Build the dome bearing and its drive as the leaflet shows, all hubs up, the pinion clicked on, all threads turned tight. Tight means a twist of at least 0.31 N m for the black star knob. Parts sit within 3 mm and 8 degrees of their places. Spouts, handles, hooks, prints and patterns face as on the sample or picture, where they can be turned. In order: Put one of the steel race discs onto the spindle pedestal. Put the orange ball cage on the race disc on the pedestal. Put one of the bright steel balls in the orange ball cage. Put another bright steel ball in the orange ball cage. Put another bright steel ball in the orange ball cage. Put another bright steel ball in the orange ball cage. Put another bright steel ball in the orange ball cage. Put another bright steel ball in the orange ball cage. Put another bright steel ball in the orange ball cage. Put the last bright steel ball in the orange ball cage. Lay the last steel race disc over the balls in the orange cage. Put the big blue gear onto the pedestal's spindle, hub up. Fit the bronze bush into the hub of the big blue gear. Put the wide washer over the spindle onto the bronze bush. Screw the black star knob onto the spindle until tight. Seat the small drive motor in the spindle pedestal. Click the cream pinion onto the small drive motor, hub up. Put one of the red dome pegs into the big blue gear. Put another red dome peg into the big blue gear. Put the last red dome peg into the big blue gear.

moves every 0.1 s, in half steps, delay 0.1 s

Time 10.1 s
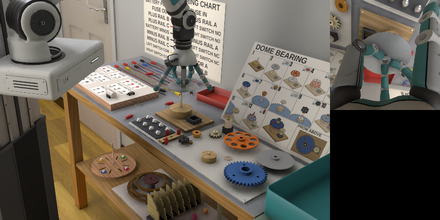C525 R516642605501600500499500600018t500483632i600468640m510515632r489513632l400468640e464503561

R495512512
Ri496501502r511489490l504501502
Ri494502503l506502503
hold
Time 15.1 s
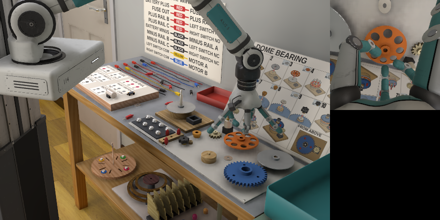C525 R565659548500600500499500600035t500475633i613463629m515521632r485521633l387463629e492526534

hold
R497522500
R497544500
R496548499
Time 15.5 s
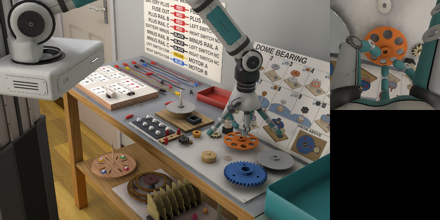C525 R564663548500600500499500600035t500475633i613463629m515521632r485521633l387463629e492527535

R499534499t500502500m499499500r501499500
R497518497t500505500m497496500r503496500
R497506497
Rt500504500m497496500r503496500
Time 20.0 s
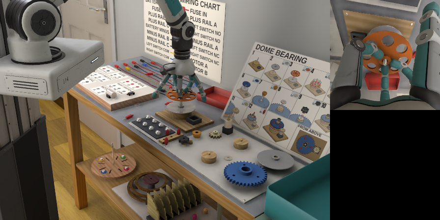C525 R516654608500600500516500599021t500481632i600467640m511515632r489515632l411471645e468511567

R500532500
R499522499t500509494m495493495r505492494
R499512499t500503498m498498498r502497498
R499504499t500499500m500501500r499500500
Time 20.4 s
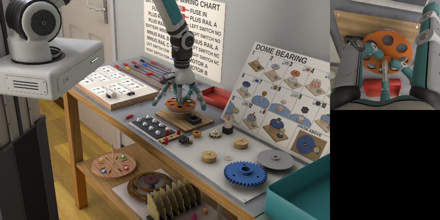C525 R516662608500600500516500599021t500481632i600467640m511515632r489515632l411471645e470516569

Rr499501500
R499498499t500499500m500501500
Rm501501500r499501500
Rt500497500m502503500r498502500
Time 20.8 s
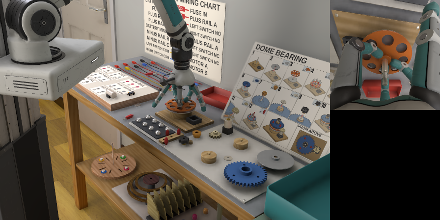C525 R516663608500600500516500599024t500480632i600467640m511516632r489516632l411471645e470517569

Rt500495500i504499497m503505500r496505500l492497496
Rt500494500i507498495m503504500r497504500l487495493
Ri510497492l487495492
R499494499i508497493l487496491
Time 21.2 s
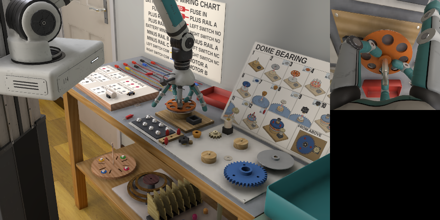C525 R516663608500600500516500599033t500475632i603467638m514520632r486520632l404469642e471517569

R499478499i506498494l489496491
R497456497t500501500l492497493
R496432499i504499496l495498496
R496420499i502499498
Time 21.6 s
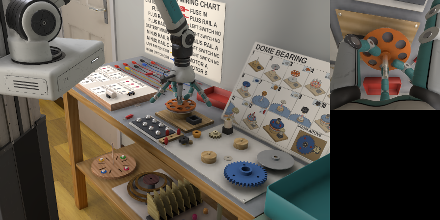C525 R516658608500600500516500599036t500473632i609465633m515521632r485521632l390464632e469513568

R499430499
R499450499
R499472499i504499496
hold
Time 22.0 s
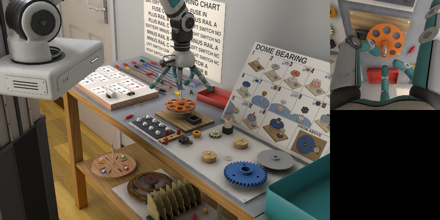C525 R516644608500600500516500599035t500474632i608465633m515521632r485521632l388463629e464505564

hold
hold
Rt500498503i503499498m502502503r498502503l501501501
Rt500485512i497501503m509513512r491513512l507503506
Rt500462517i487504509m523532517r477532517l516506512
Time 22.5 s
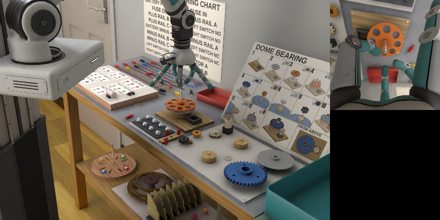C525 R516643608500600500516500599036t500473633i609465633m515521633r485521633l388463630e464504563

Rt500450511i479507513m532544511r468544511l522507514
Rt500455502i481506511m528538502r472538502l520506511
Rt500472497
hold
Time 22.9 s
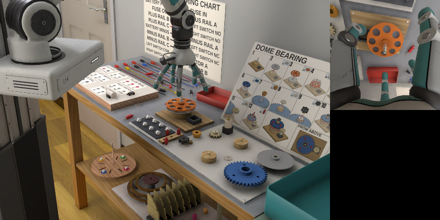C525 R516643608500600500516500599140t500422649i591470644m546564650r454563650l409470644e464504563

hold
hold
R494488497t500507500i496501500m498498500r502498500l504501501
R487480496500498500500t500511500i493503499m496495499r504495499l507502500
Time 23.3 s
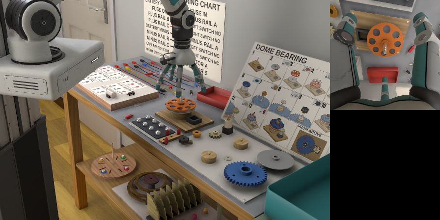C525 R516643608500600500516500599158t500410647i586472647m553572647r447572647l414472646e464504563

R474480493t500512500i491503499m495493499r505493499l510503500
R463488488t500509499i491503499m494492499r506492499l510503499
R452498484t500506500i490503500m494492500r506492500l510503500
R444508482500498500500t500505500i490503500m494492500r506492500l510503500
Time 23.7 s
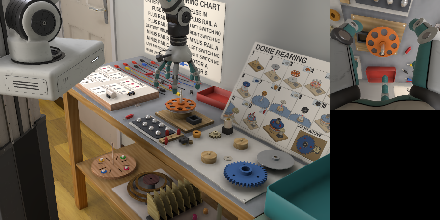C525 R511640607500600500515500599141t500423647i576476647m546564647r453564647l425475647e460500562

R440510484t500504500i490503500m494491500r506492500l510504500
R440512484t500505500i490503500m494491500r506491500l510504500
R441512482t500506500i489504500m493491500r507491500l510504500
R441516482499498501500t500507500i489504500m493491500r507491500l511503500
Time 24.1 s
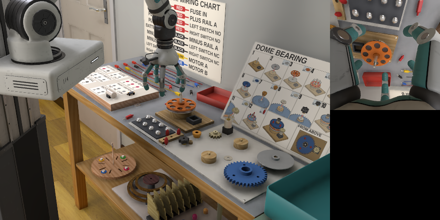C525 R499642603500600500515500599119t500430647i563479646m539554646r461554647l437480647e455496561

R444520482t500508500i489504500m493491500r507491500l511503500
R450528484500498500500t500508500i489503500m493491500r507491500l511503500
R464540489t500509500i489503500m493491500r507490500l511504500
R481550494t500509500i489503500m493490500r507490500l511504500
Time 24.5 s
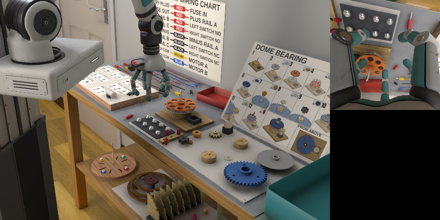C525 R487647600500600500513500599095t500439647i550484647m531543647r469543647l450484647e452495563

R493548496t500509500i489504500m493490500r507490500l511504500
R497542497t500510500i489504500m493490500r507490500l511504500
R497530497t500510500i489504500m493491500r507491500l511504500
R499520499t500511500i489504500m493491500r507491500l511504500
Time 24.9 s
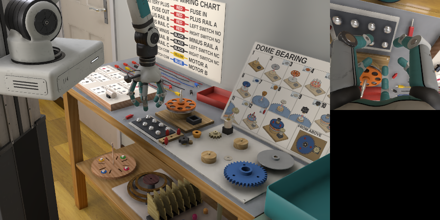C525 R484658599500600500513500599068t500451647i537488647m522531647r478531647l463488647e456502568

R499510499t500511500i488504500m493490500r507491500l512503500
Rt500511500i489503500m494491500r506491500l511503500
Rt500511500i495501500m497495500r503495500l506502500
Rt500511500i496501500m498496500r502496500l504501500
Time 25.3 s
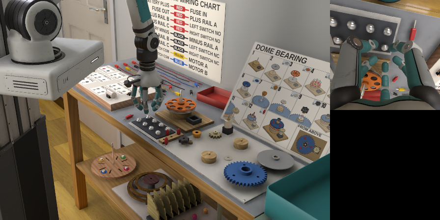C525 R484661599500600500513500599041t500465647i524492647m515520647r485521647l476492647e458504570

Rt500511500
Rt500503498i493503497m496494497r504494497l507502497
R500502497t500501500i499501500m499499500r501499500l501500500
R500522497t500501500i499500500m499500500r501500500l500500499
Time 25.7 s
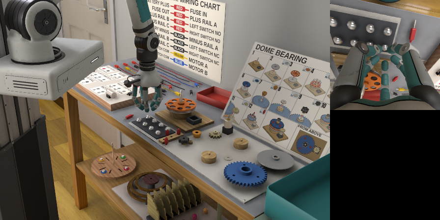C525 R484661599500600500513500599026t500477646i519494646m512516646r488516647l481494647e457504570

R498542496t500507497i493502496m495494496r505494496l507503496
R497546497t500501500i501499500m501501500r499501500l498500500
R499536499t500502501i501500501m501501501r499501501l499500501
R499520499t500501501i500500502m500500502r500500502l500500502
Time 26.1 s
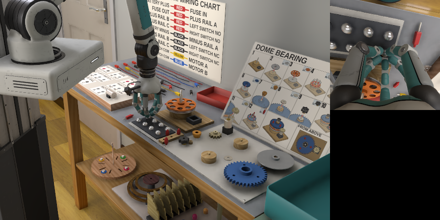C525 R484668599500600500513500599017t500481645i515495644m509512644r491513644l485495644e461510573

R497506497t500504500
Rt500504500i496501500m497497500r502497500l504501500
Rt500504500i501500500m500500501l499500500
Rt500501499i496501498m498496498r502496498l504501498
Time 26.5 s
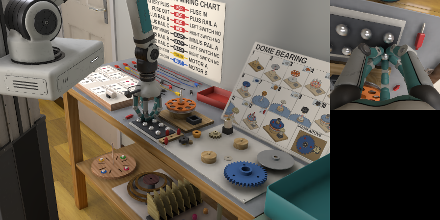C525 R484671599500600500513500599018t500482646i516495647m510514647r490514647l484495647e462512574

Rt500504497i491503495m495493495r505493495l509503495
Rt500507495i487504493m492489493r508490493l513504493
Ri489504494m493491494r507491494
R500498497
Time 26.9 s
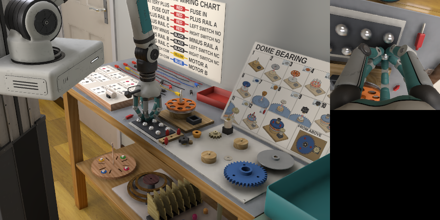C525 R484671599500600500513500599015t500483646i515495646m509512646r491512646l485495646e462512574

R500486497
R500472497
R504454498
R514442499
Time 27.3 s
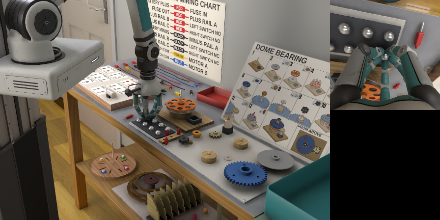C525 R484668599500600500513500599015t500483645i515495646m509512646r491512646l485495646e461510573

R537434498
R555434496500502500500
R571440496
R578448497
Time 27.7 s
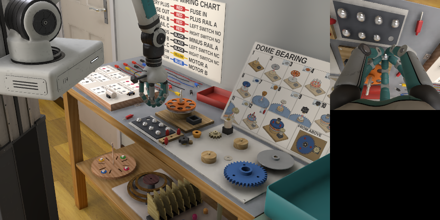C525 R492655598500600500514500599015t500483645i515495646m509512646r491512646l485495646e459501565

R582454495
R579466496500502500500
R558508495
R532548497
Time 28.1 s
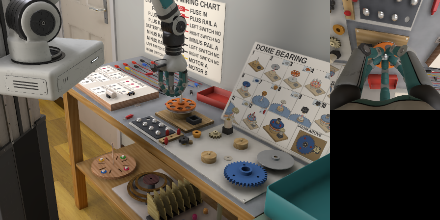C525 R510645598500600500515500599015t500483645i515495646m509512646r491512646l485495646e462500560

R511554499
R501542499
R497528497
R496516499t500505498i491502496m495493496r505493496l509503496
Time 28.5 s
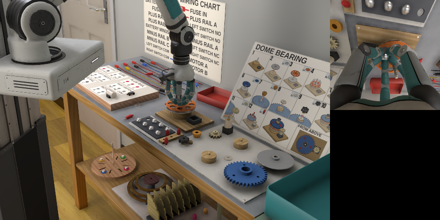C525 R514656597499600500515500599015t500483645i515495646m509512646r491512646l485495646e469508562

R497508500t500502500i497501499m498498499r502498499l503501499
R499504499t500499500i501500500m500501500r500501500l499500500
hold
Rt500499499i501500499m500500499r500500499
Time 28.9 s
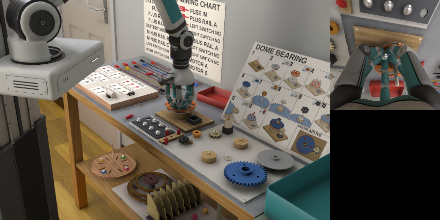C525 R514659597500600500515500599017t500482646i516495647m509513647r491513646l484495647e470510563

Rm501501499r499501499l499500499
hold
hold
Rt500499501i502499501m502502501r499502501l498499501
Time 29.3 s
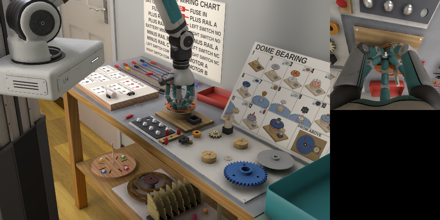C525 R514659597500600500515500599020t500481645i517495646m510514646r490514645l483495646e470510563

Rr499502501
R497496500t500499501r499502501
R497484500
R497468497i501500500r499501500
R497450497m500501500
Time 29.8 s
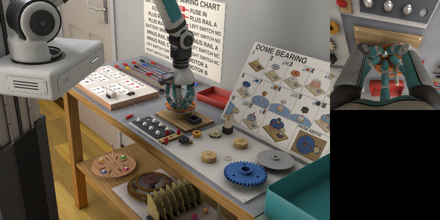C525 R514657598500600500515500599024t500480646i519494647m512516646r489516646l481494647e469509563

R491438498
R467444495500496500500
R437462489500492500500
R417494488500490500500
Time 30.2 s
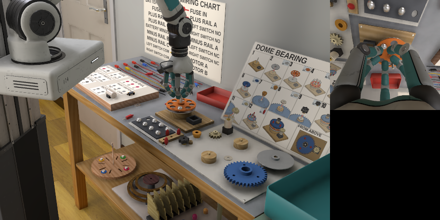C525 R511646597500600500514500599025t500480647i519494647m512516646r488517646l481494647e463501559

R409520488500490500500
R407534487500490500500
R409536485500492500500
R413540486499492501500
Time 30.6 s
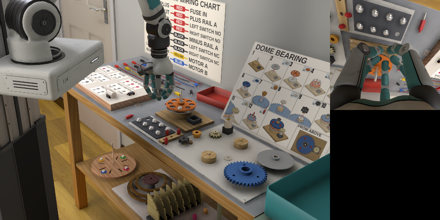C525 R493649595501600500506500600025t500480647i519494647m512517646r488517646l481494647e456497561

R423542487500492500500
R447542490500492500500
R471534493
R489520498501498501500
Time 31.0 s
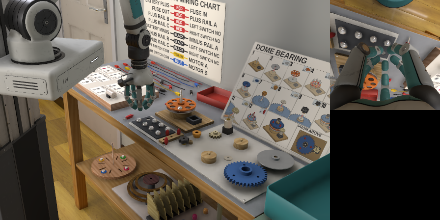C525 R477658592501600500500500600025t500480647i519494647m512517646r488517646l481494647e454499567

hold
hold
R500498497
hold
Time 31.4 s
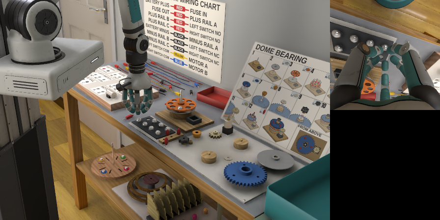C525 R475661592500600500499500600025t500480647i519494647m512517646r488517646l481494647e455501568

hold
R499522499
R499546499
R499546499
R500534497t500502500i498500500m499499500r500499500l502500500
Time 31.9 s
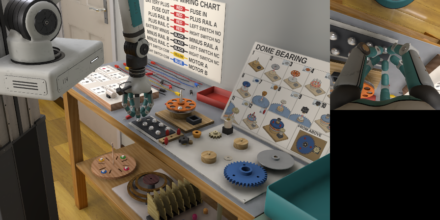C525 R475666592500600500499500600025t500480647i519494647m512517646r488517646l481494647e457505571

R500520497t500505500i495501500m498496500r502496500l505501500
R499508499t500505500
Rt500505500i495502500m497496500r503496500l505502500
Rt500500499i500501500m500500499r503496500l500501500
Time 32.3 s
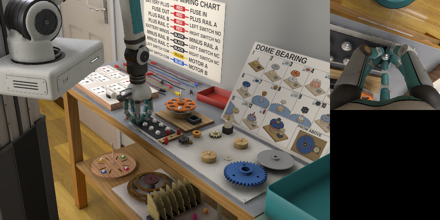C525 R475671592500600500499500600019t500484647i516494647m510515647r489514647l484494647e459509573

Rt500503498i496502498m498497498r502498498l504501498
Rt500506496i492503495m495493495r505494495l508503495
Rt500510496i487504493m492489494r507491494l512504493
Rt500509496m493490494r507491494l512504493
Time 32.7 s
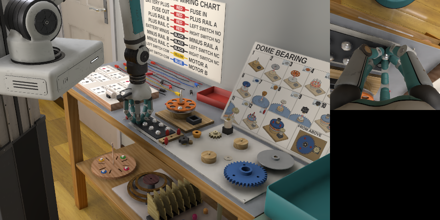C525 R475671592500600500499500600017t500484646i516495647m510514646r490513646l485495647e459509574

R499498499
R499488499
R499472499
R504454501
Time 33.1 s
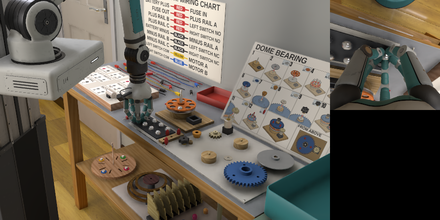C525 R475669592500600500499500600016t500485646i515495646m509513646r490513646l485495646e459509573

R513442509
R532436524
R552436535
R563442543
